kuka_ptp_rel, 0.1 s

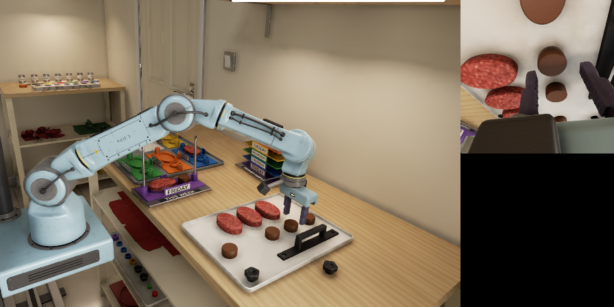R joints 32 54 -16 55 -11 86 -70, 584 -411 52, 0 1 -100, 0 -100 -1, 50. Torso joints 468. Base. Camera -85 -985 546, 57 74 -36, 80 -60 6

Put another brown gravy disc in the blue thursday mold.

PTP_REL {A1 -0.65, A2 0.23, A3 -1.31, A4 1.09, A5 1.72, A6 -1.25, A7 -0.32}
